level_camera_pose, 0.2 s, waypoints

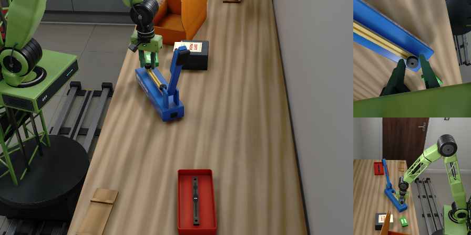R -128 1013 1584, 0 100 1, -94 0 34, 34. Base. Camera 1088, -1 62 78, 100 2 0
R468753646500600501406500534034 B500500500

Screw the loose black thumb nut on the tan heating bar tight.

R468753646500600501400500499034
